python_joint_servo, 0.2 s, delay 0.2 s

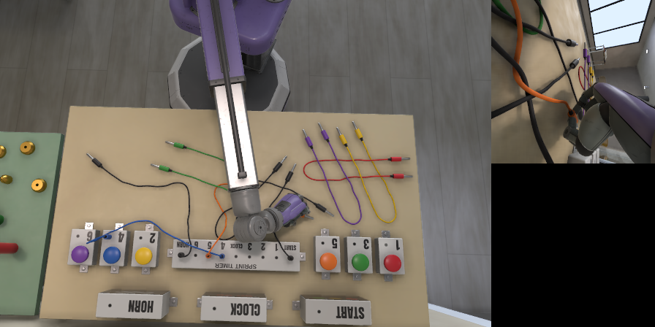R joints -32 85 244 50 -98 -156, 562 499 11, 4 62 -79, -100 7 0, 0, tips 18 37 105, 19 59 103, 7 31 73, -8 28 66, -17 31 57. Torso joints 528. Base. Camera 718 388 1120, -21 -9 -97, -38 92 0
arm.servo_j([-0.551, 1.476, 0.244, 0.865, -1.711, -2.728])
arm.gripper.move(0.000)
arm.move_thumb(0.018, 0.037, 0.105)
arm.move_index(0.019, 0.059, 0.103)
arm.move_middle(0.007, 0.031, 0.073)
arm.move_ring(-0.008, 0.028, 0.066)
arm.move_little(-0.017, 0.031, 0.057)
torso.move(0.528)
base.move(0.000, 0.000, 0.000)

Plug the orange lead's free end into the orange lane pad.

arm.servo_j([-0.556, 1.513, 0.247, 0.870, -1.732, -2.696])
arm.move_thumb(0.022, 0.065, 0.080)
arm.move_index(0.025, 0.034, 0.081)
arm.move_middle(0.007, 0.033, 0.070)
arm.move_ring(-0.008, 0.029, 0.064)
